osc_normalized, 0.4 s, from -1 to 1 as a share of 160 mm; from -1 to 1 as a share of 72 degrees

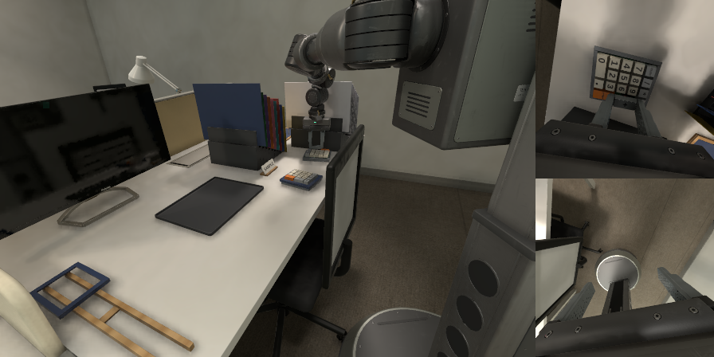R 351 -163 1034, 0 0 -100, 0 -100 0, 110. L 652 218 798, 1 0 -100, 37 93 0, 37. Camera -436 486 1184, 90 -4 -43, -7 -100 -6

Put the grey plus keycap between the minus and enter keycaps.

[0.000, 0.000, 0.000, 0.000, 0.000, 0.000, -1.00, -0.005, 0.006, -0.029, 0.000, 0.000, 0.000, 0.39]
